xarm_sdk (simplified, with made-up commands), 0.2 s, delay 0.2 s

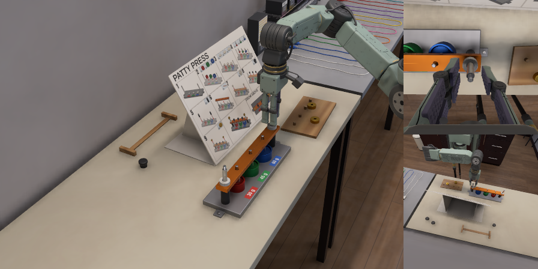R 578 213 987, 0 0 -100, 0 -100 0, 35. Base. Camera 112 1349 1756, 44 -70 -56, -86 -51 -4
arm.set_servo_cartesian([578.3, 213.2, 987.3, 180.0, 0.1, -0.3])
arm.set_gripper_position(247)
base.move(0.0, 0.0, 0.0)

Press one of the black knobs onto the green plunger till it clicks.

arm.set_servo_cartesian([573.7, 189.7, 1060.3, 180.0, 0.1, -0.3])
arm.set_gripper_position(311)
